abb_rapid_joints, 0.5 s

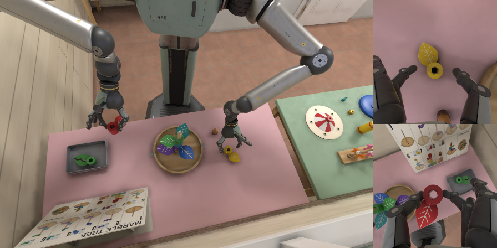R joints 115 44 -117 133 -73 -28 -90, 523 -206 1096, 56 -5 -83, -7 -100 2, 32, tips 0 -29 145, 23 77 145, 0 21 146, -23 77 145. L joints 77 55 -126 114 -31 -54 -120, 485 315 838, 51 18 -84, 33 -94 0, 74, tips 0 47 145, 23 -103 129, 0 -45 147, -23 -102 129. Torso joints 837. Base. Camera 798 49 1790, -41 3 -91, -7 100 7
T_ROB_R: MoveAbsJ [114.7,43.7,-116.6,133.2,-72.6,-27.6,-89.7], vmax, fine, tool0;
T_ROB_R: g_MoveTo 32.4;
T_ROB_R: Set_thumb [0.0,-29.3,144.8];
T_ROB_R: Set_index [23.0,77.2,144.8];
T_ROB_R: Set_middle [0.0,20.8,145.8];
T_ROB_R: Set_ring [-23.0,77.4,145.5];
T_ROB_L: MoveAbsJ [77.2,55.0,-125.7,113.8,-31.3,-54.0,-120.0], vmax, fine, tool0;
T_ROB_L: g_MoveTo 74.0;
T_ROB_L: Set_thumb [0.0,46.8,144.9];
T_ROB_L: Set_index [23.0,-102.6,129.2];
T_ROB_L: Set_middle [0.0,-44.9,146.6];
T_ROB_L: Set_ring [-23.0,-102.5,129.2];
Set_torso [837.0];
Set_base [0.0,0.0,0.0];

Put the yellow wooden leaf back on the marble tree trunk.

T_ROB_R: MoveAbsJ [114.8,43.8,-116.6,133.2,-72.6,-27.4,-89.7], vmax, fine, tool0;
T_ROB_R: g_MoveTo 17.9;
T_ROB_R: Set_thumb [0.0,0.1,133.0];
T_ROB_R: Set_index [23.0,77.3,144.7];
T_ROB_R: Set_middle [0.0,-21.3,121.9];
T_ROB_R: Set_ring [-23.0,77.3,145.6];
T_ROB_L: MoveAbsJ [72.0,54.3,-124.0,110.3,-25.5,-54.3,-125.3], vmax, fine, tool0;
T_ROB_L: g_MoveTo 39.5;
T_ROB_L: Set_thumb [0.0,31.9,145.0];
T_ROB_L: Set_index [23.0,-102.6,129.3];
T_ROB_L: Set_middle [0.0,-22.8,146.6];
T_ROB_L: Set_ring [-23.0,-102.5,129.1];
